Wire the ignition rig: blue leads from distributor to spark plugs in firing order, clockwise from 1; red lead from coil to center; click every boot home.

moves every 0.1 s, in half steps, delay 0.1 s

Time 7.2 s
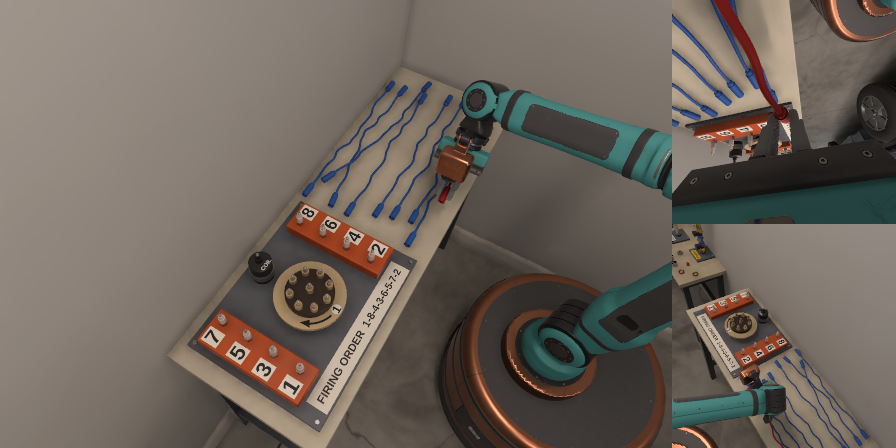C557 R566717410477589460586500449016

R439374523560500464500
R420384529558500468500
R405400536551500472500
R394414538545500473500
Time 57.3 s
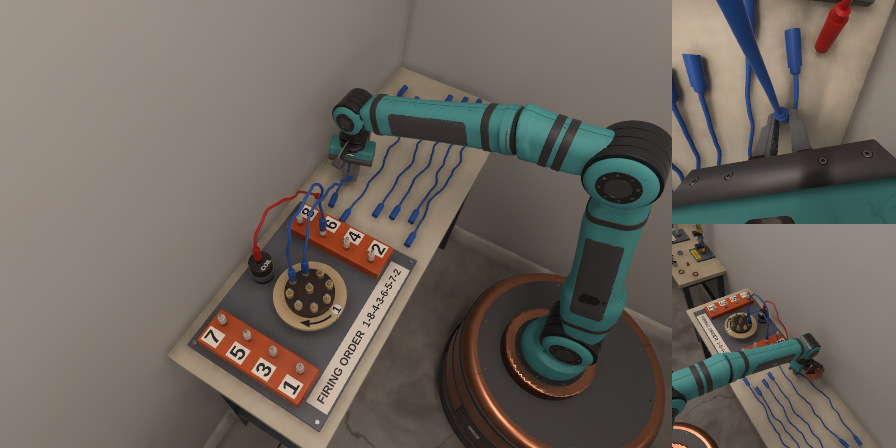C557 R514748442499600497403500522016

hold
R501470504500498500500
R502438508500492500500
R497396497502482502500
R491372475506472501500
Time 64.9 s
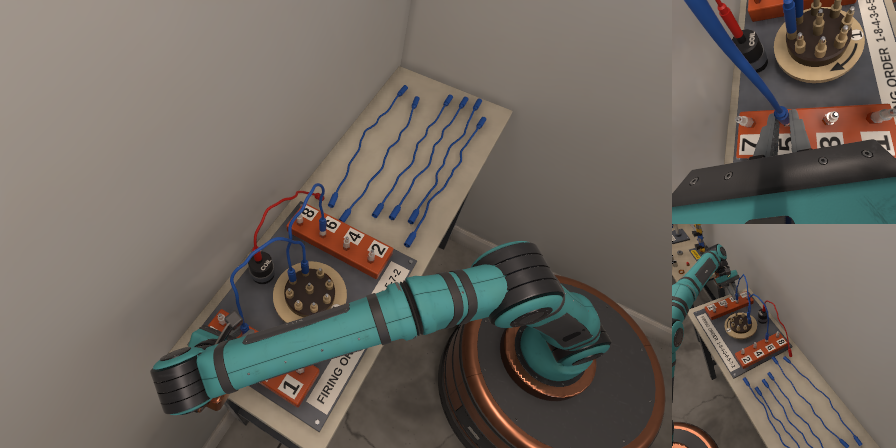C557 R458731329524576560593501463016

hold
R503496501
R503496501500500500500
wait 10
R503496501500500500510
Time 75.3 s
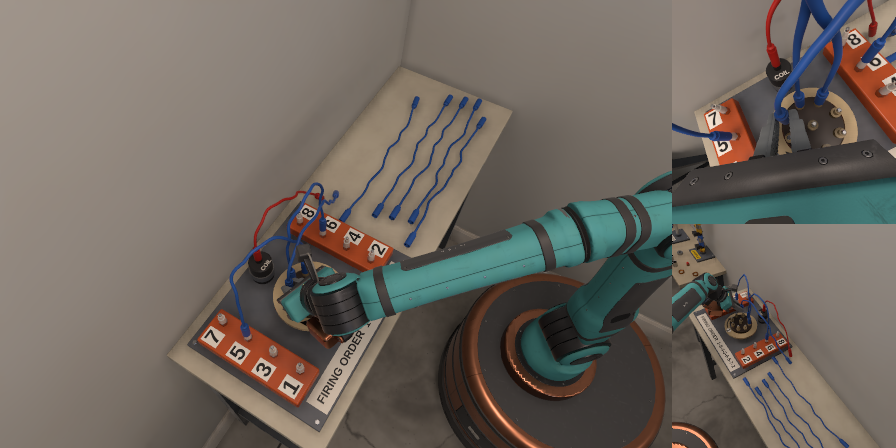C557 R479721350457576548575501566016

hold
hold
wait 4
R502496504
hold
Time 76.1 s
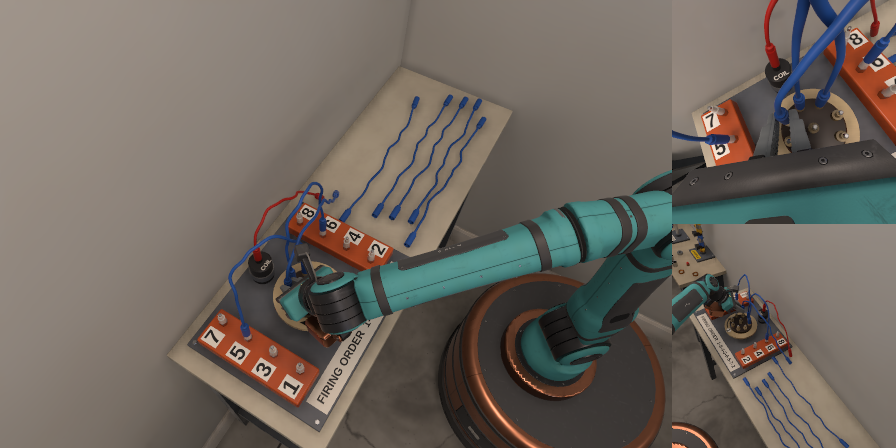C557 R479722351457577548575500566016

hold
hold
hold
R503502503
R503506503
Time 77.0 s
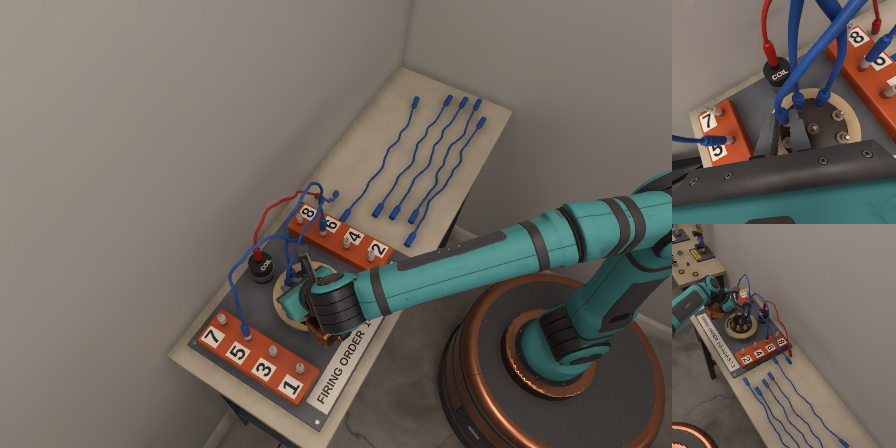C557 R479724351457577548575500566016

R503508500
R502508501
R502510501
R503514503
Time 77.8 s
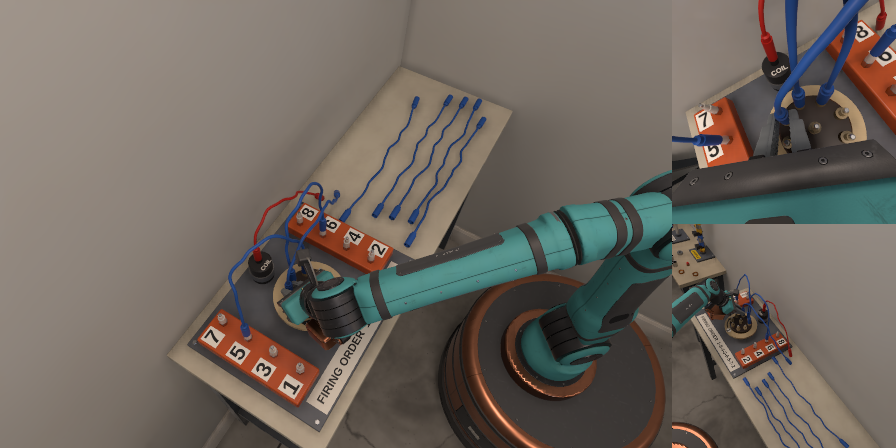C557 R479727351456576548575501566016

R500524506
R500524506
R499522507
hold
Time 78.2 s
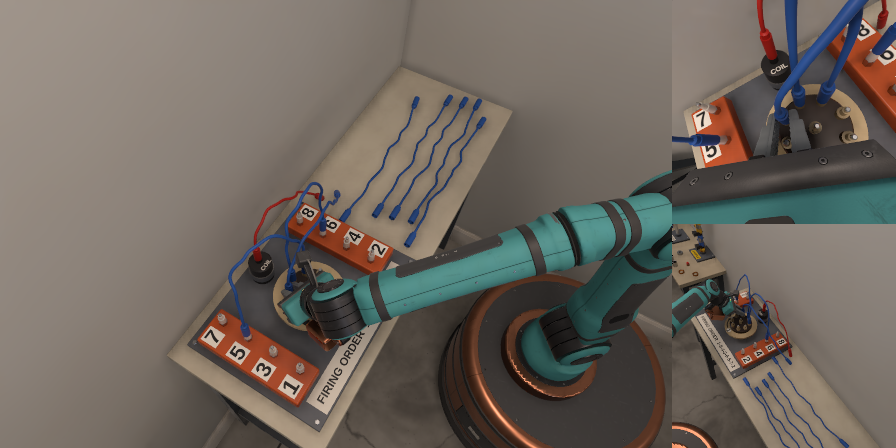C557 R479728351456576549575501566016

hold
R502510504
R503500503
R503496503
R503492503
hold
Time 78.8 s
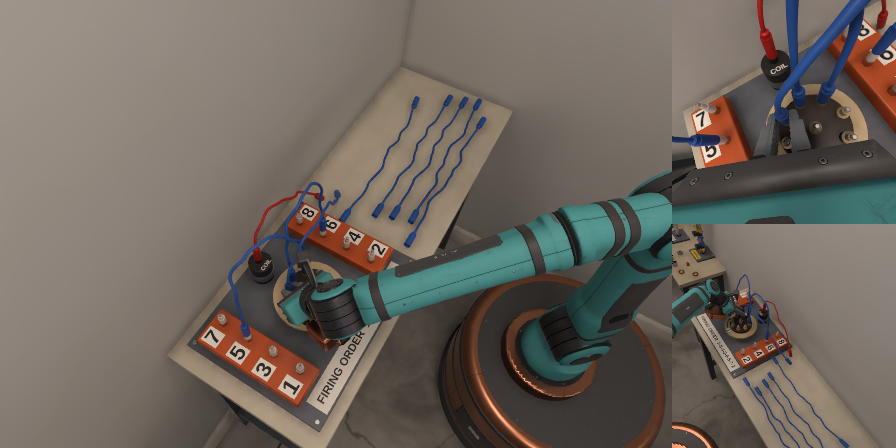C557 R479728351457577548575500566016

hold
hold
hold
hold
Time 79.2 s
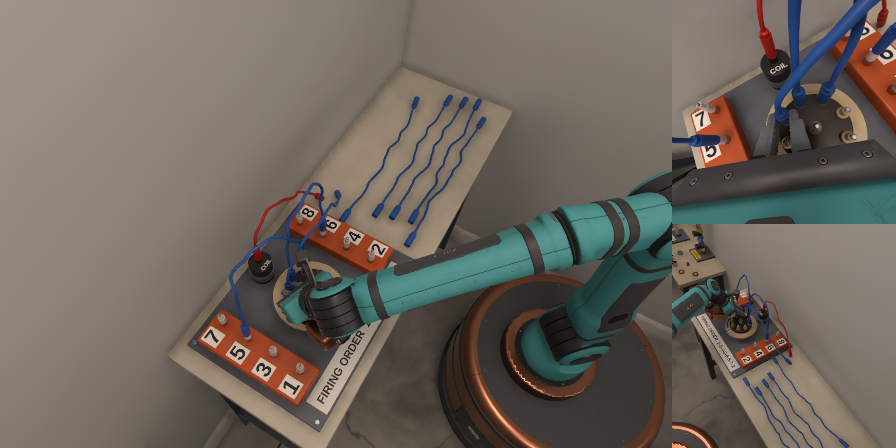C557 R479728351458577548575500566016

R502496501500500500500
hold
hold
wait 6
R502498501500500500510
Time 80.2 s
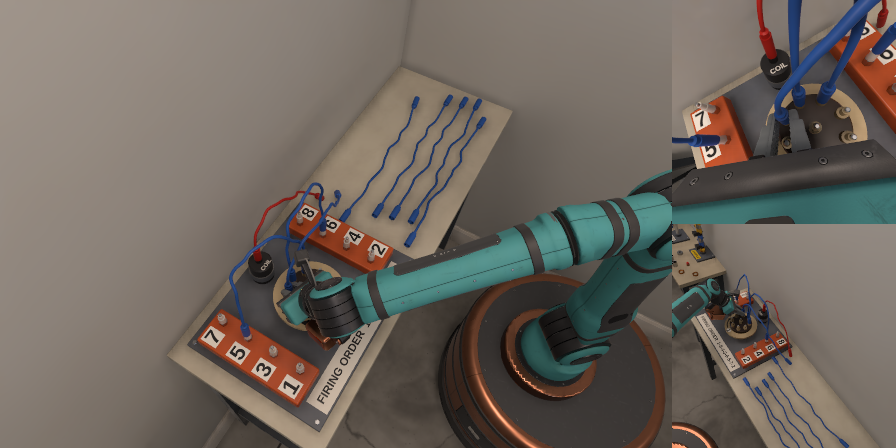C557 R479728351458577548575500566016

R502498501500500500508
hold
hold
R507492495
R520474483502500501500
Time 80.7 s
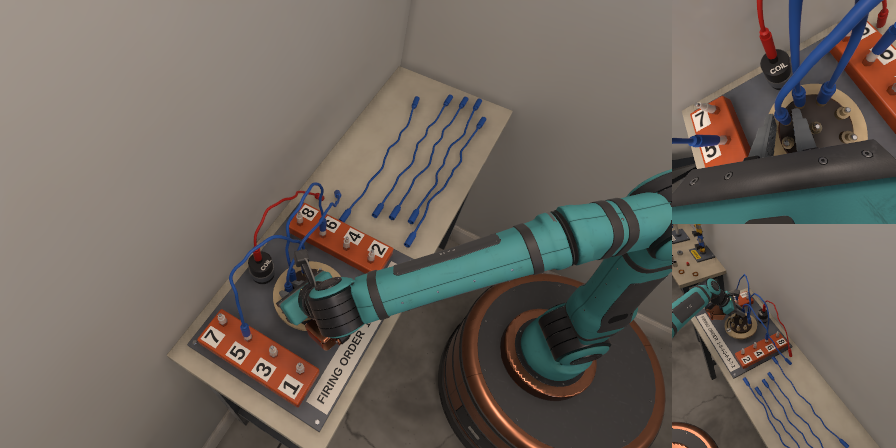C557 R479728351458577548575500566024

R535456469
R546448463500504500500
R549452471494516498500
R556468496487538491500
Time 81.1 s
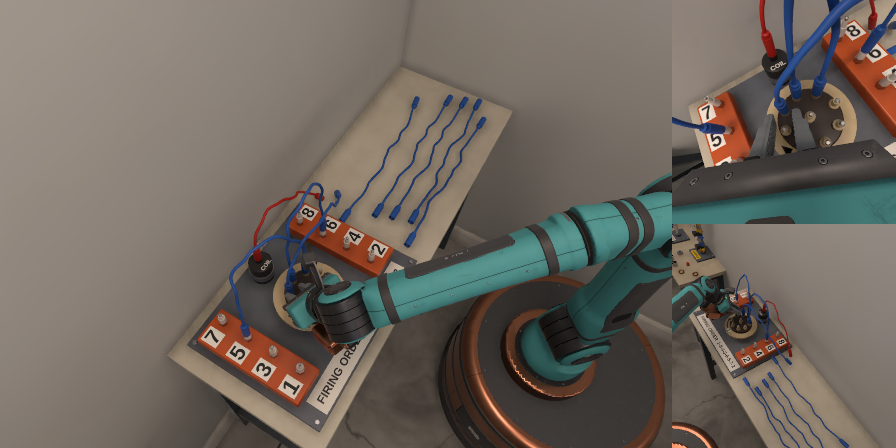C557 R485721345459577549577500564024

R565480523477560486500
R573492549466580485500
R578500565461594488500
R579502573456602491500
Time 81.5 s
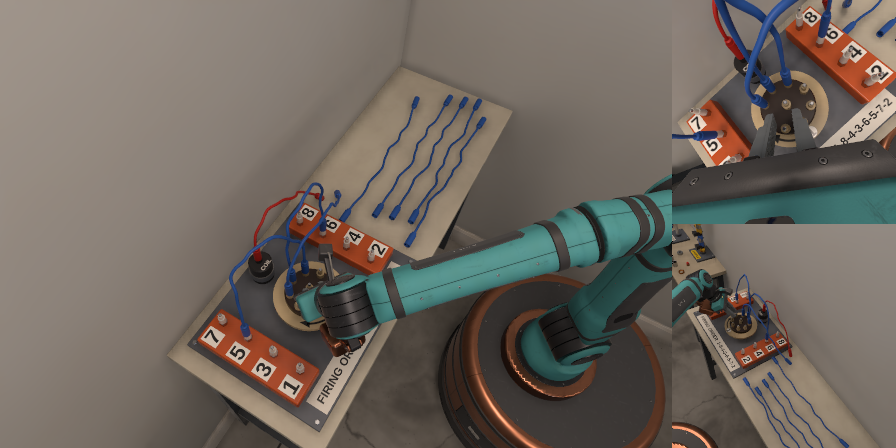C557 R497719351486588546596502527024

R579504574455602496500
R578502574455602503500
R579502575458600510500
R577500573460600516500
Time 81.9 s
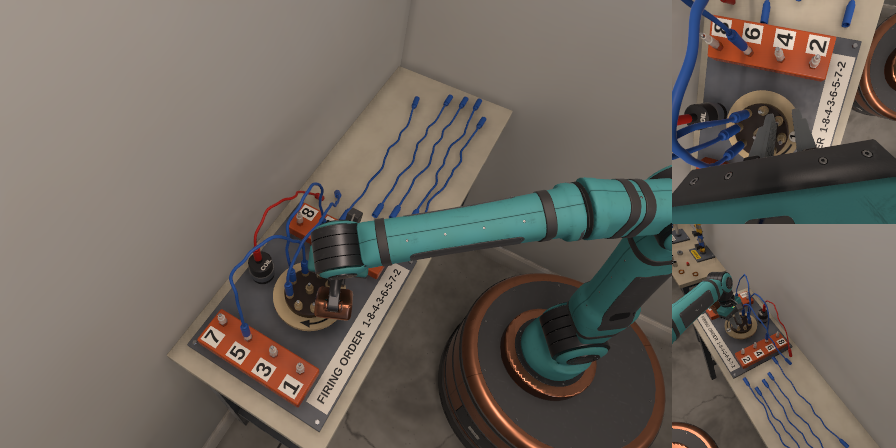C557 R509720362506596526596501473024

R573500573465600521500
R566500575470602525500
R559502581478604527500
R546502585485604527500
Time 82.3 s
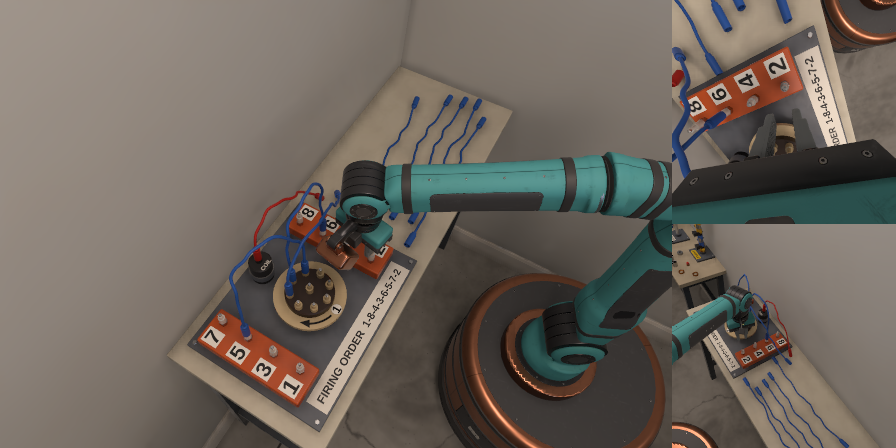C557 R521720375502600502563501422024

R534502589491606523500
R520504593498608519500
R508506598500610515500
R497506602503610510500
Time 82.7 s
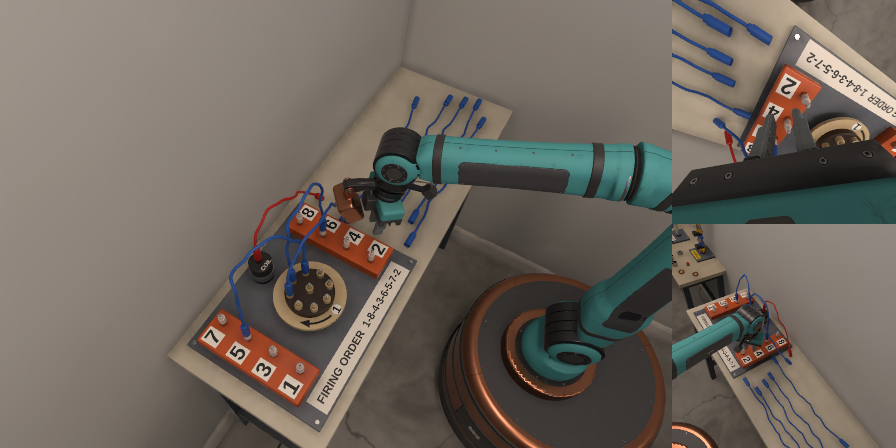C557 R526721391488599500502500400024

R488504603502610506500
R481502605502610501500
R477502605502608499500
R471500608501608497500
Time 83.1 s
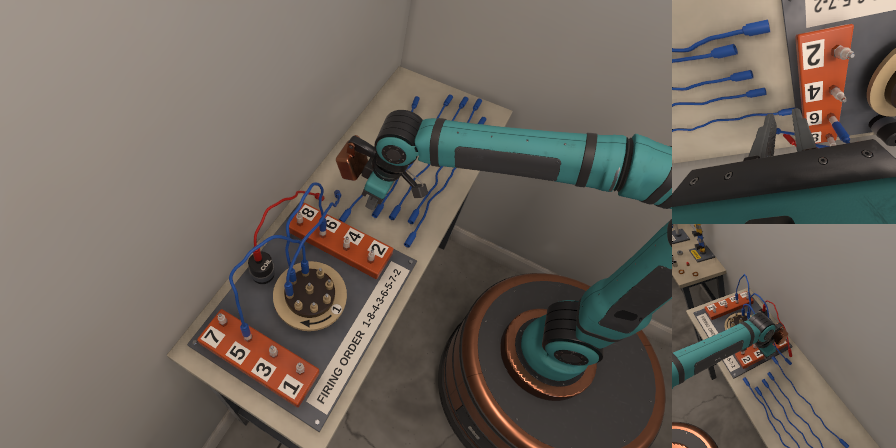C557 R524722409487599508440499420024

R467498607499606496500
R460496607497606495500
R454500602493602496500
R451510593492600497500
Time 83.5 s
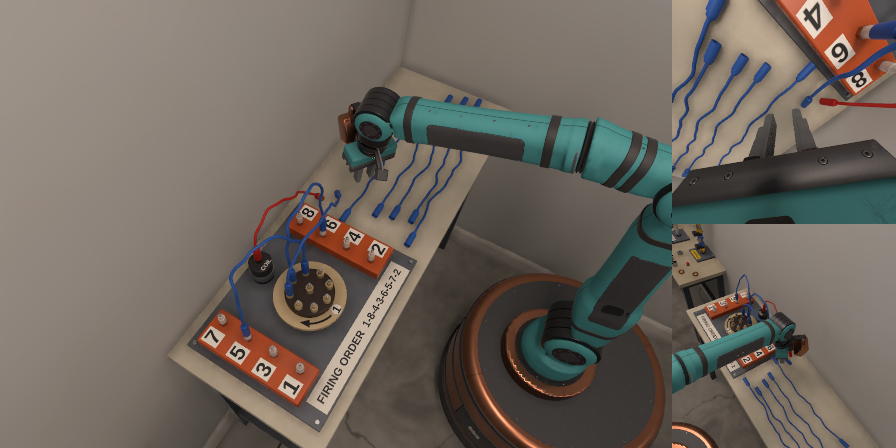C557 R517722430498599511402500481024

R455522575492588498500
R464536544494568500500
R475542516496544500500
R485534499
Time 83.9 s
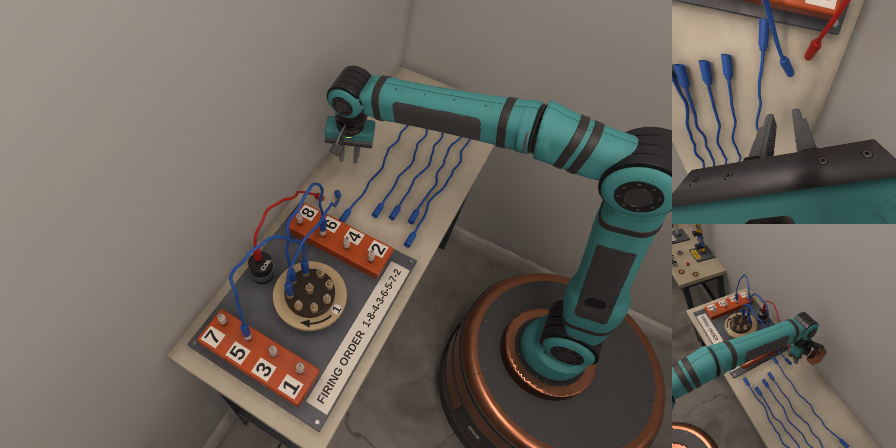C557 R511727440502600507403501523024

R492522492500508500500
R498510492
hold
hold
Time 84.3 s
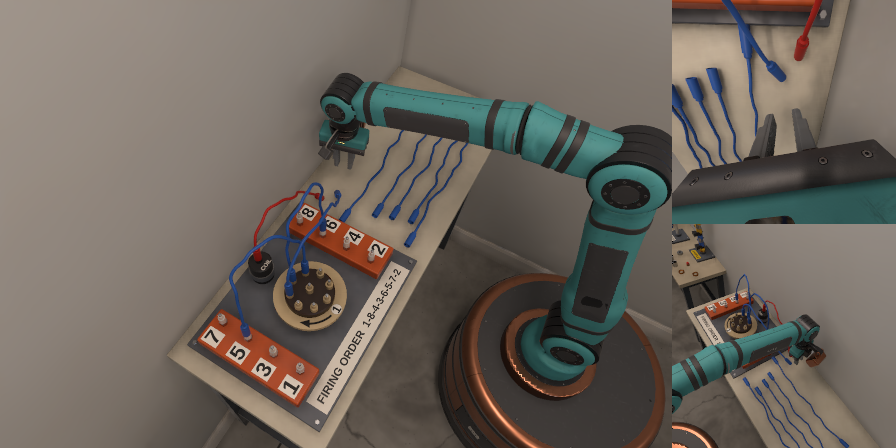C557 R509731439503600506404501529024

hold
hold
hold
R501496496
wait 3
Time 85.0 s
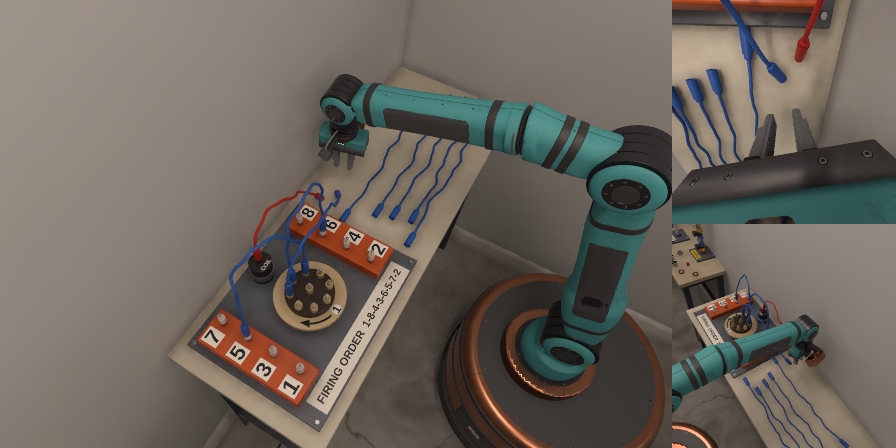C557 R509731439503600506404501529024

R496502493504484501500
R490508486506466500500
R484516480508450500500
R481522478510446498500
R484532474508456499500
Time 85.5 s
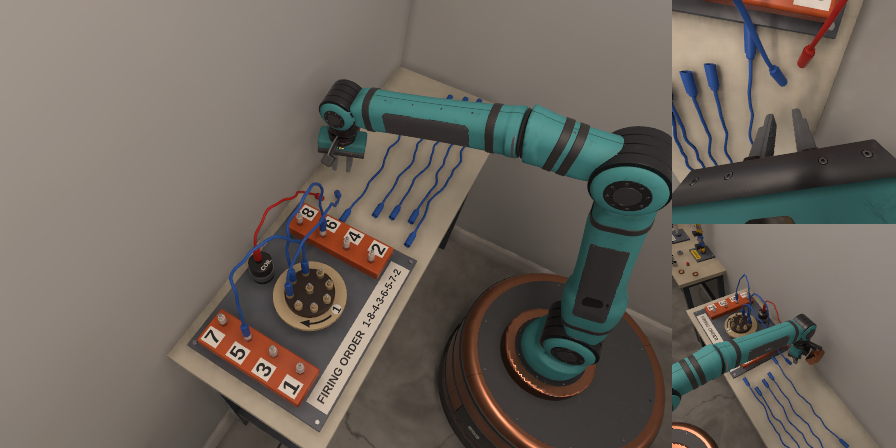C557 R507733437501600510400500509024

R493542472506470500500
R499554468
R502558466502494502500
R502548472
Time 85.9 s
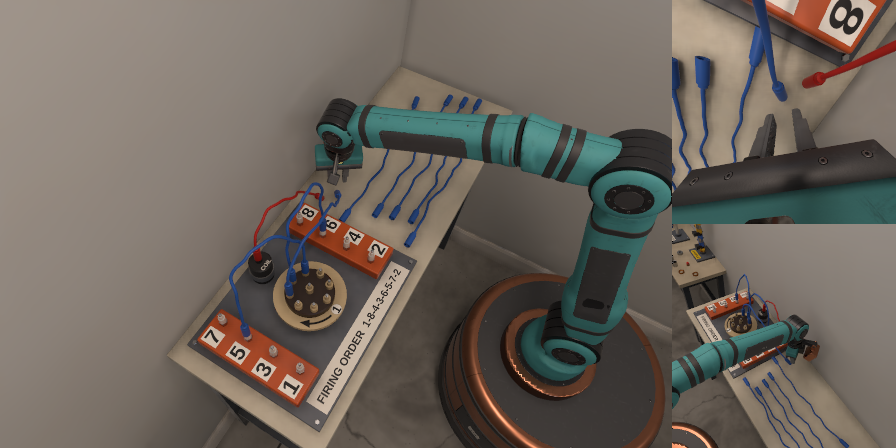C557 R505741432500599513400501492024

R504532480
R503514490
R503506494500500500496
hold
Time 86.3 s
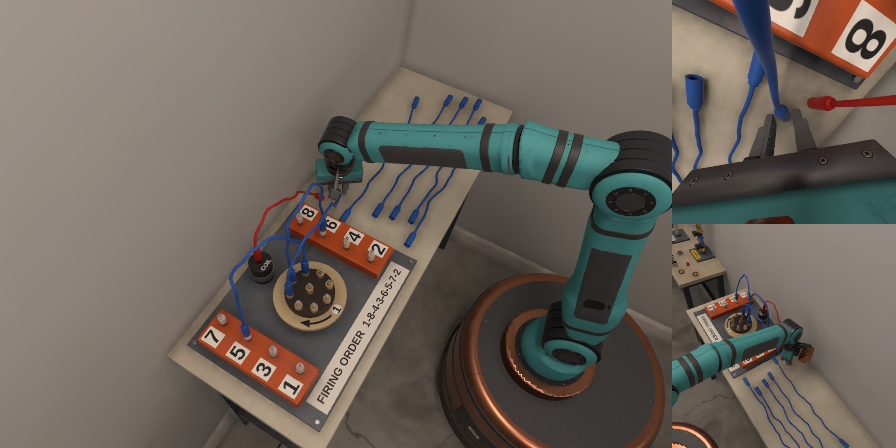C557 R506747429499599514400500491024

R500498496500500500480
hold
R502498498
hold
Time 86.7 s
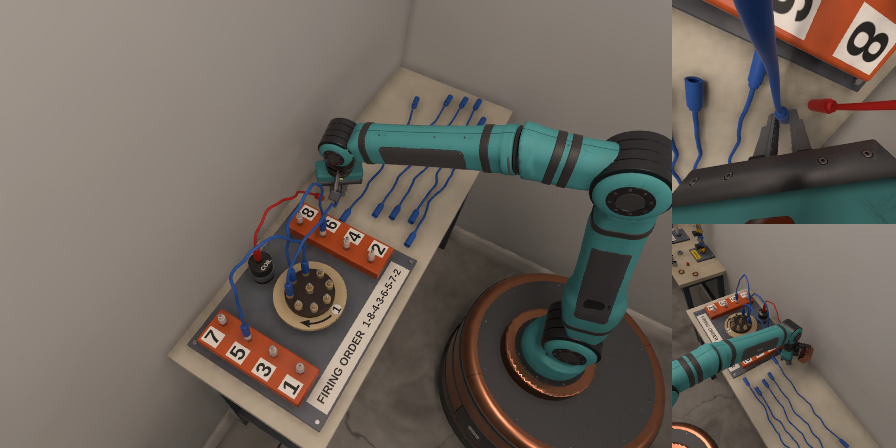C557 R505748429499599513400500491016

hold
hold
R502470502500498500500
R502440504500494500500
R498396496502488500500
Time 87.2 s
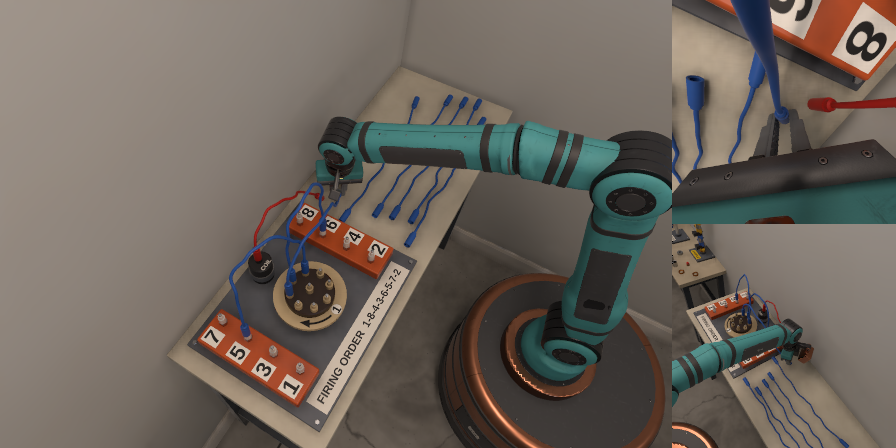C557 R505744430499599513401500490016

R494372481504482500500
R488356462504476500500
R485352451504472501500
R483354442504470503500
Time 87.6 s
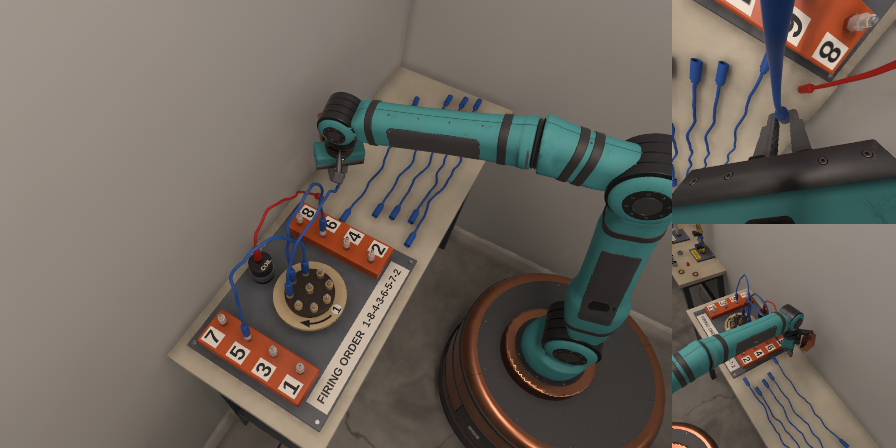C557 R504721425497599515403500477016

R480356436505468503500
R477360427504466501500
R472366419504462501500
R466376411500460500500
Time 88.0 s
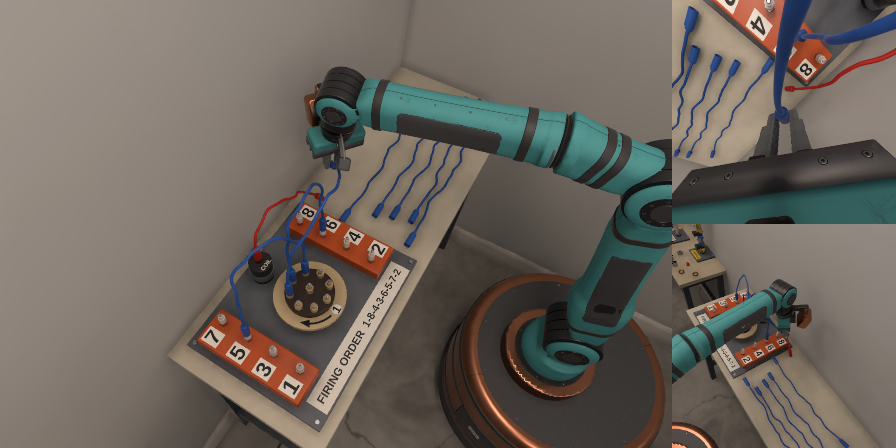C557 R500696413493598517409500458016

R462384403500458500500
R455396394496458498500
R450408384495456497500
R444422376494454495500
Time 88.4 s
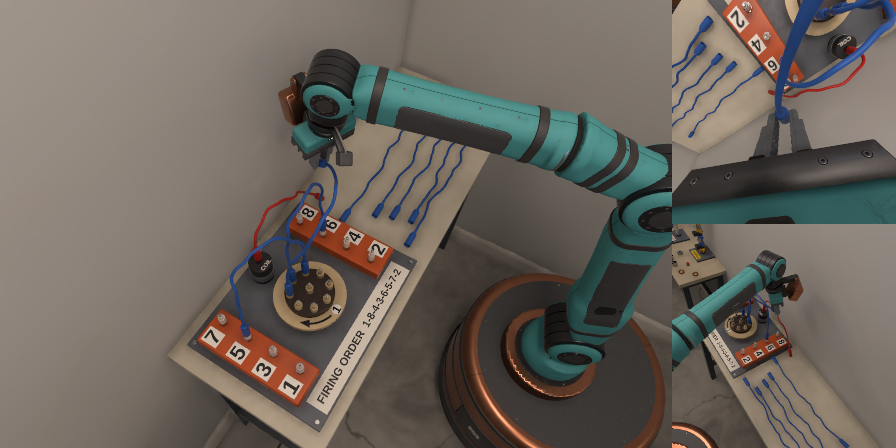C557 R492678395490598514423501436016

R441432371494450495500
R441448365493446493500
R445458364492440491500
R449472363493430490500
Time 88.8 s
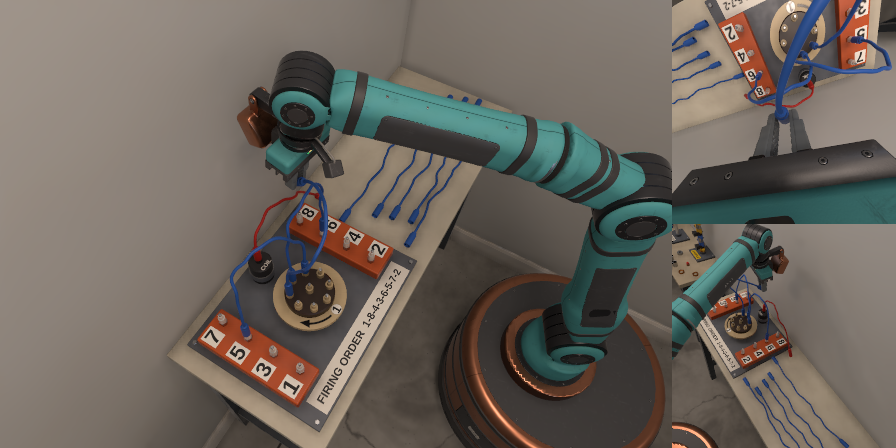C557 R482667372490599507447501415016

R456484365494422490500
R466500370495414489500
R476514377496408489500
R486528387498404488500
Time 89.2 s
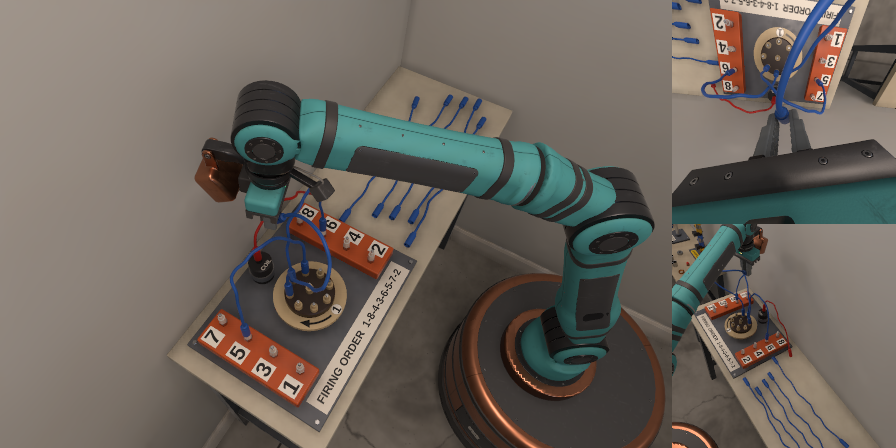C557 R474667347496600501502501400016

R490542394501404484500
R493556403506406478500
R494570410511410472500
R494584420521418465500
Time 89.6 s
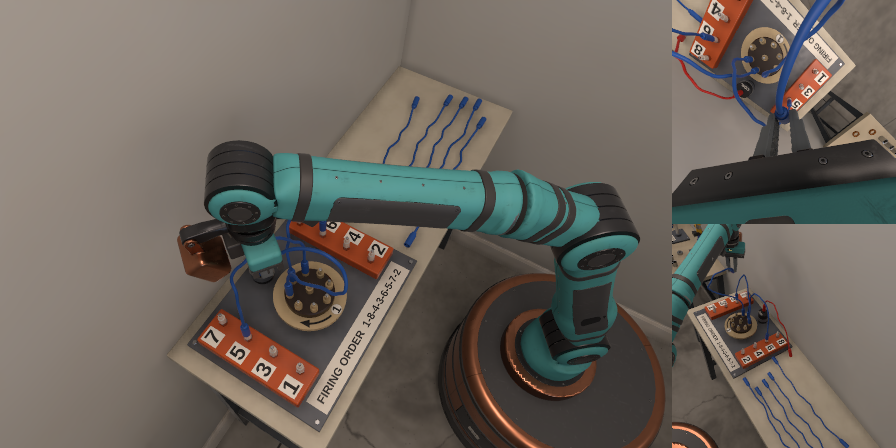C557 R473677330508600506556501417016

R494594430529426461500
R494604442540436460500
R492612453547442459500
R493618464551450464500
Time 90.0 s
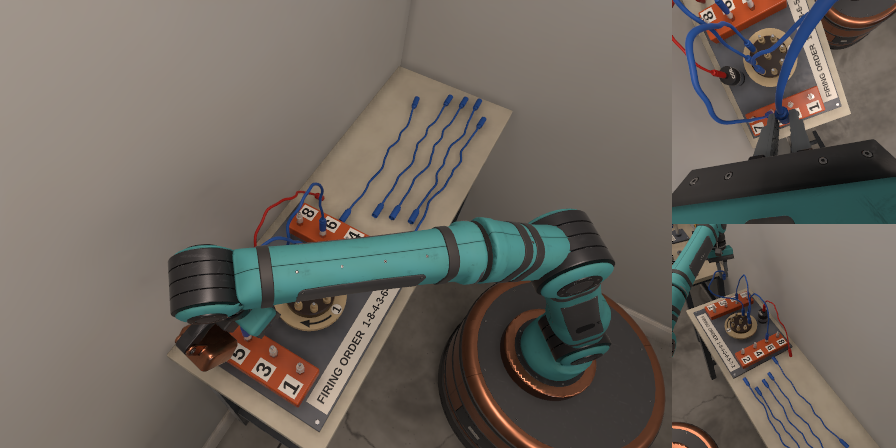C557 R471693320522592531581501442016

R496618473550456470500
R502608492537468480500
R508594507523478488500
R511578519511490495500
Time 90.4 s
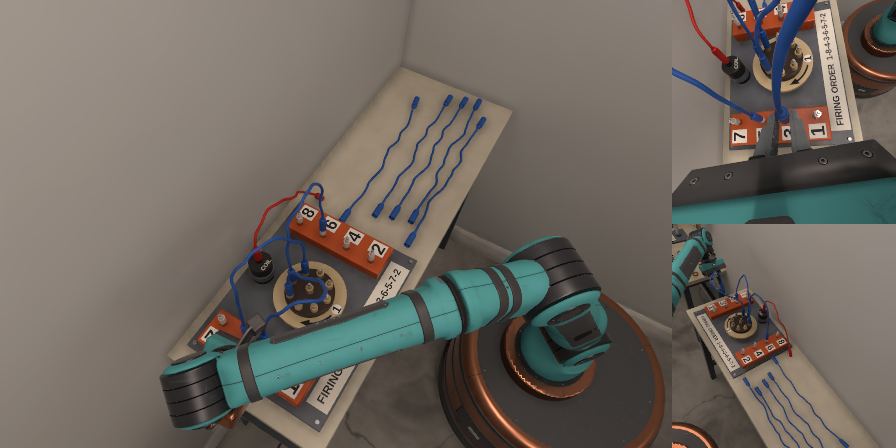C557 R471713317525578558592500461016

R510566520
R507550512
R503532507
R503514503
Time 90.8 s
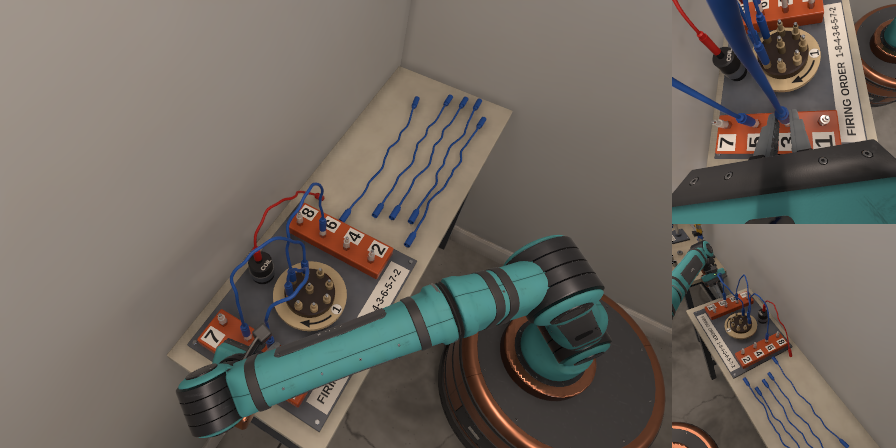C557 R472724320524576560593500463016

R503504501
hold
hold
hold
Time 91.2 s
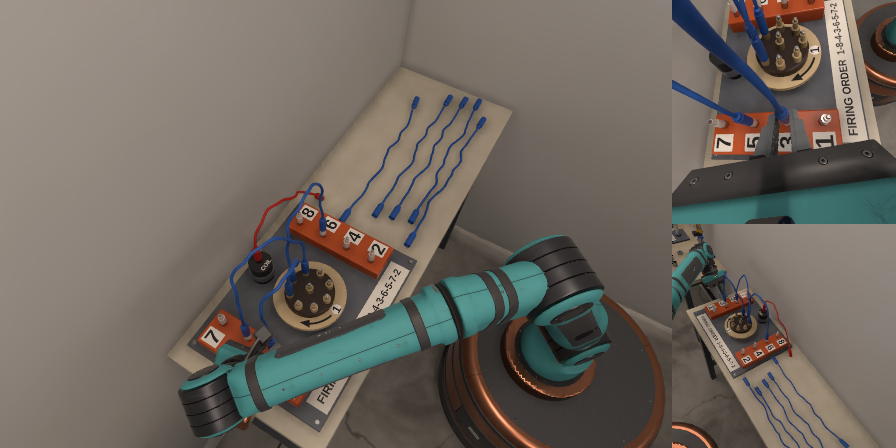C557 R472724320524576560593500463016

hold
R501496504
R502496506
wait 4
R503502501
R503506501
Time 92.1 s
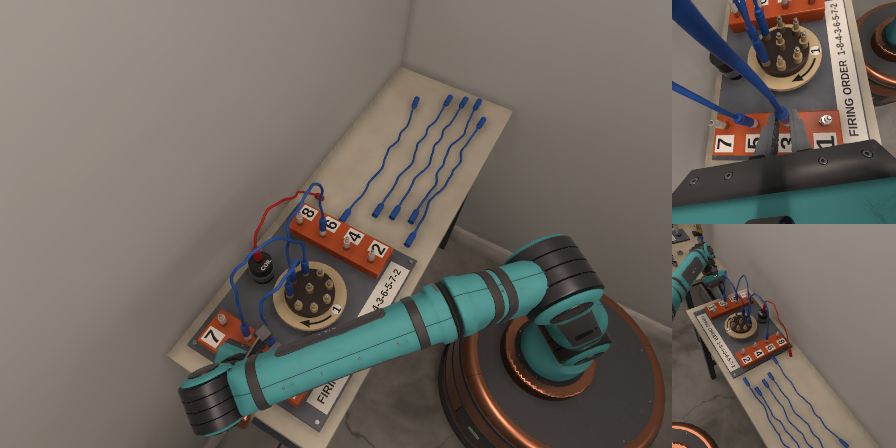C557 R472724320524576560593500463016

R503510501
R501510502
R501510502
R503510503
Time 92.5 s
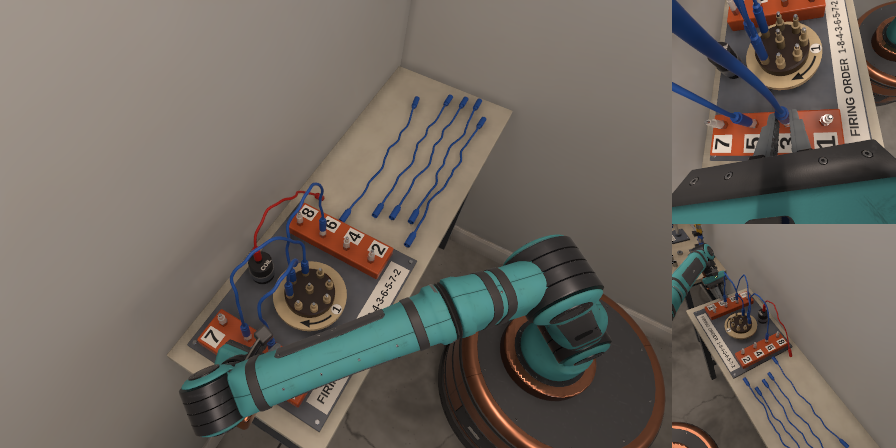C557 R472726320524576560593500463016

R503510503
R503510503
R503510501
R503512501
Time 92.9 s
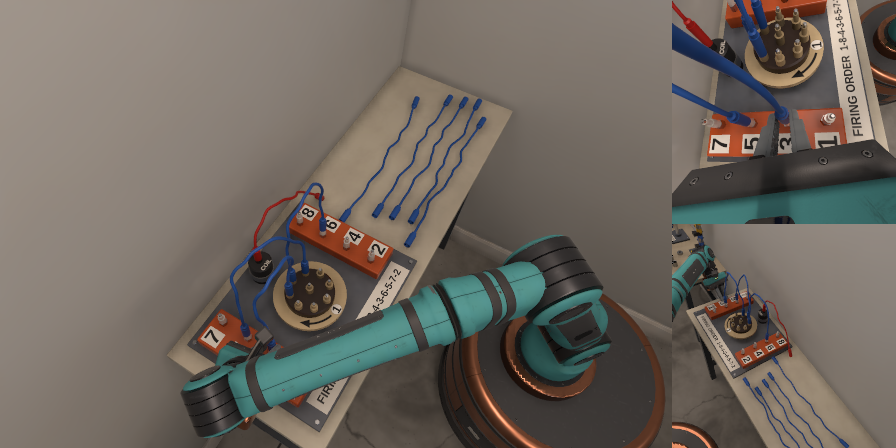C557 R472728320524576560593500463016

R503514503
R503518503498500501500
R504518505
R504522505
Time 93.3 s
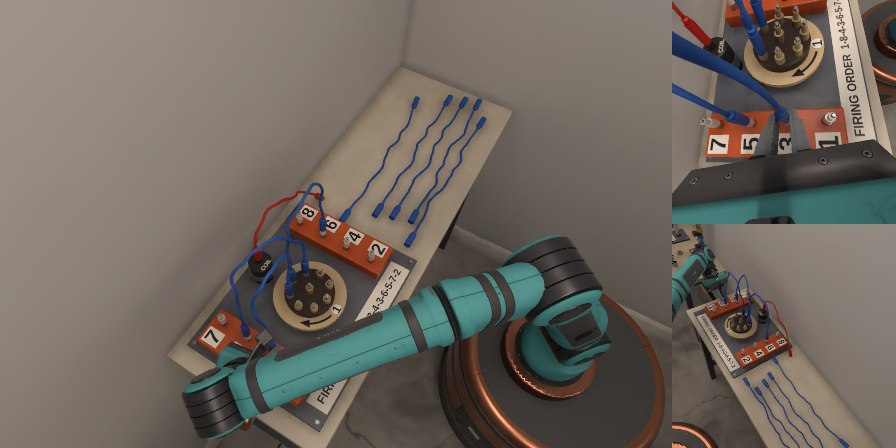C557 R472730320524576560593501463016

R504526505
R505528507
R505526507
hold
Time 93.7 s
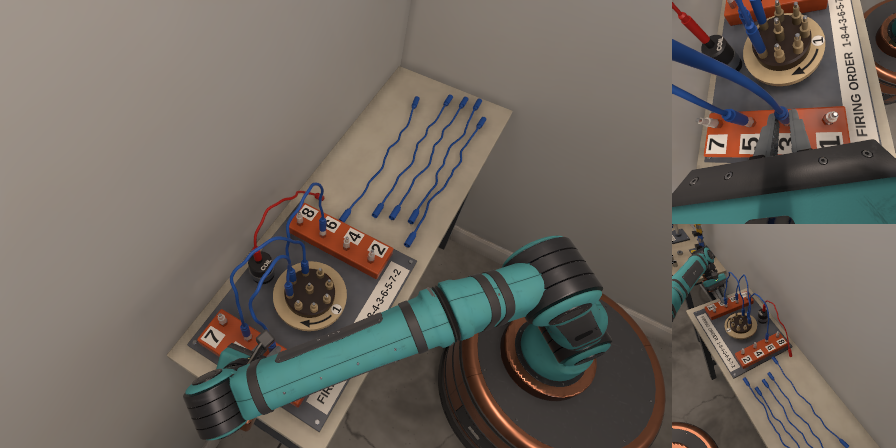C557 R472731320523576561593501463016

hold
R503510503
R503500501
R503494501
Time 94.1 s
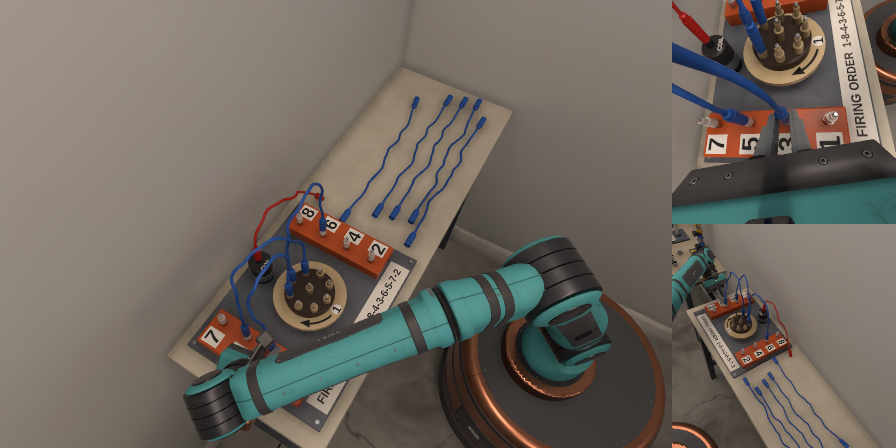C557 R472731320524576561593500463016

R503492503
hold
hold
R503492501500500500510
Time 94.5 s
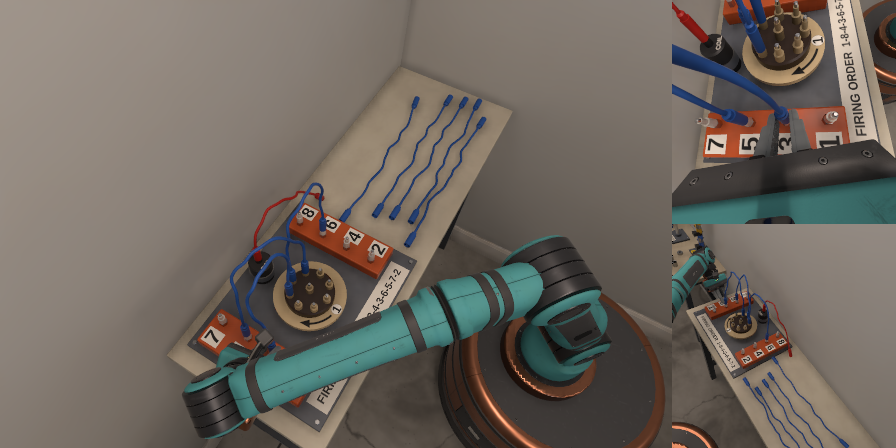C557 R472731320524577560593500463016

R503492501500500500508
hold
hold
R498488490
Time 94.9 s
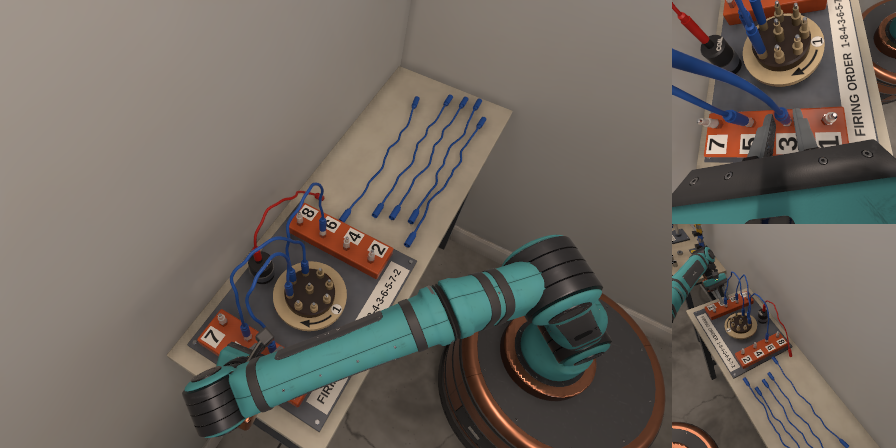C557 R472730320524577559593500463026

R491470471
R487456456
R491452450498504501500
R517460461493512505500
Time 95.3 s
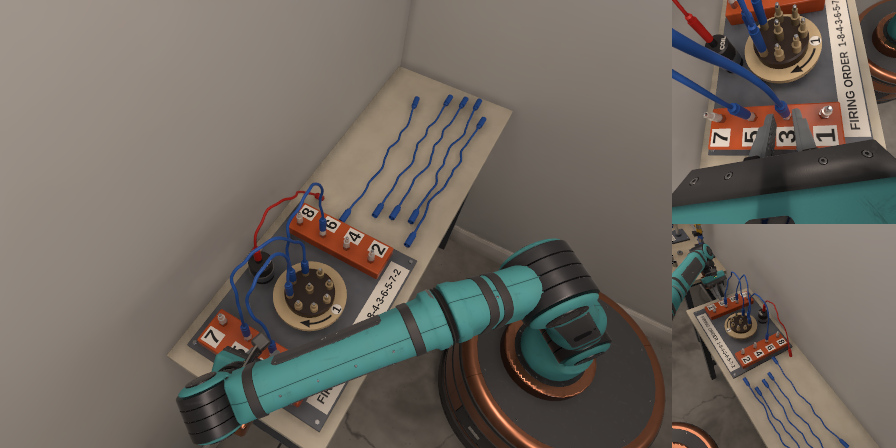C557 R470725315524577559593500463024

R553472481486524508500
R586482503481532510500
R603490516479538512500
R605498523478540514500
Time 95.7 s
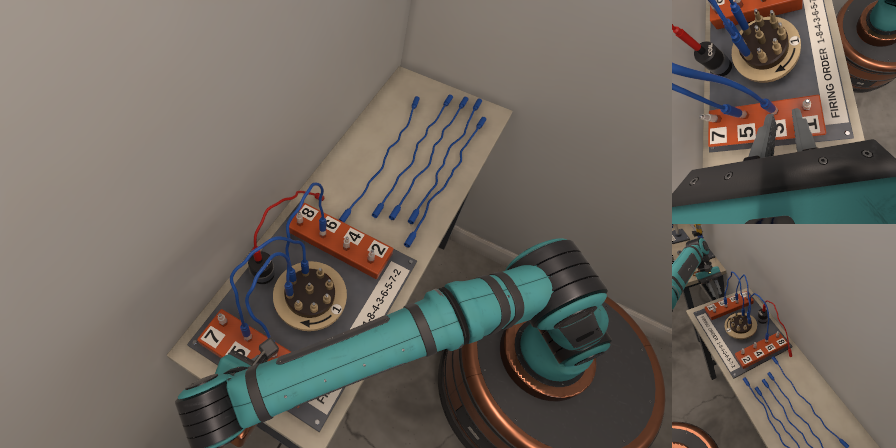C557 R481721312529583547585501448024

R603502526479542515500
R602502534480544517500
R598500542481550518500
R593500551482556519500
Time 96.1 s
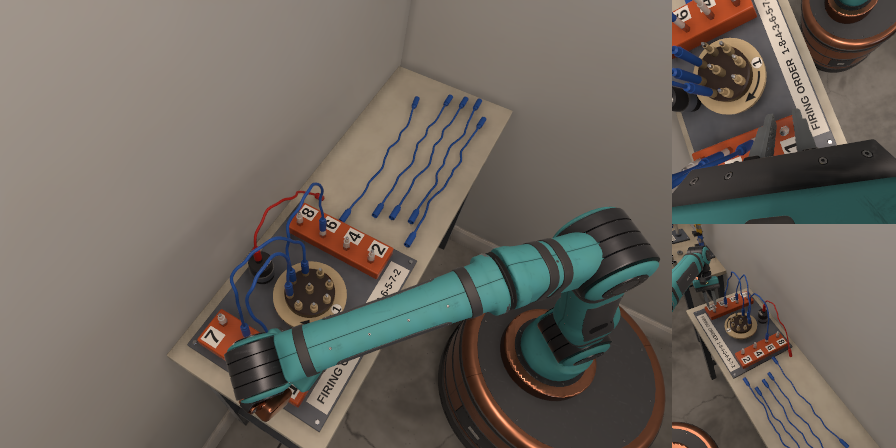C557 R497722317530590532571501430024

R587500559484562520500
R581502571487570523500
R578502583489578524500
R571502596493586523500
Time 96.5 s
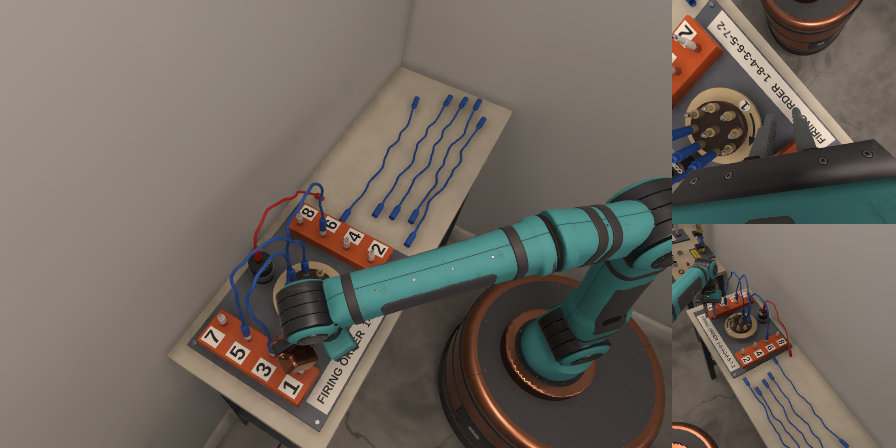C557 R511722327527596512539501408024

R564502607496592524500
R553504617499598522500
R542504627503600518500
R530506634505602514500
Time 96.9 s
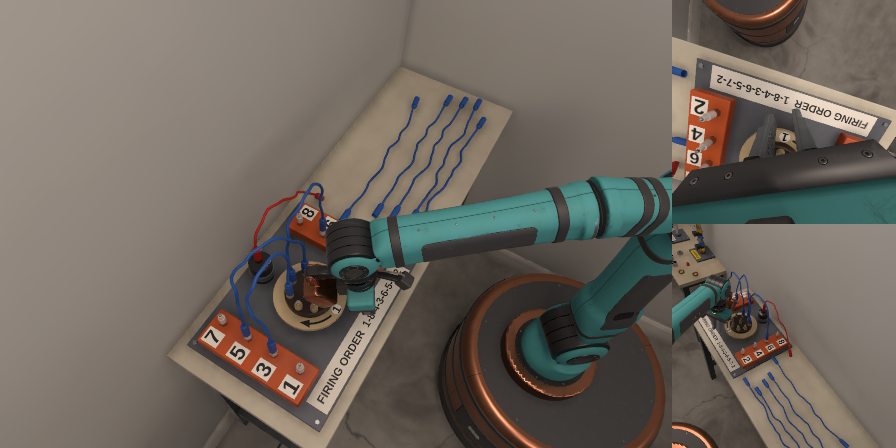C557 R522723346515599497483500401024

R518508638507602511500
R505510641508602508500
R496510641508600505500
R485512645504598502500
